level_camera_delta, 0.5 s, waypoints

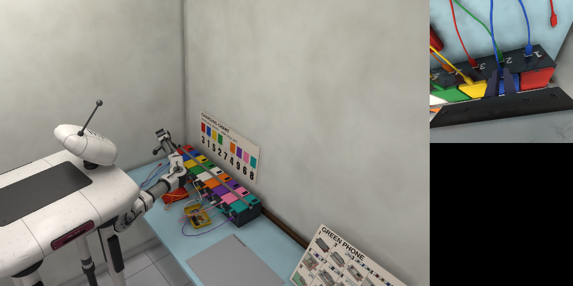R -220 1185 1699, 29 93 22, -60 0 80, 11. Base. Camera 1297, 1 53 85, 100 -3 0

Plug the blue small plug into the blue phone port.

R511500508501500499489 B500500500
